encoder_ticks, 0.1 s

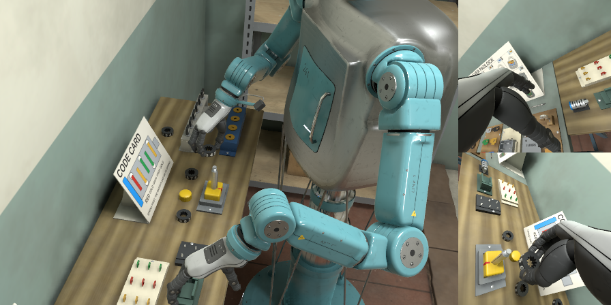R joints 9 31 -43 132 9 -81 32, 340 -110 953, 1 -1 -100, 93 38 0, 33, tips 15 22 124, 21 70 125, 4 70 125. L joints 12 37 9 112 37 -84 6, 457 397 1029, 0 0 -100, -100 0 0, 96, tips 15 12 123, 21 -106 124, 4 -106 125. Torso joints 431. Base. Camera 589 965 1833, -21 -75 -63, -97 24 5
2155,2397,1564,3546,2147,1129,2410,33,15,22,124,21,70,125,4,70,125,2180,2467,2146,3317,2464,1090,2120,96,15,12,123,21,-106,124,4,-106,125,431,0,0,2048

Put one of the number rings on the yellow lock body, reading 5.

2209,2394,1515,3505,2245,1187,2296,18,16,39,120,21,60,123,4,64,123,2180,2467,2146,3318,2465,1089,2120,96,15,12,123,21,-106,124,4,-106,125,431,0,0,2048
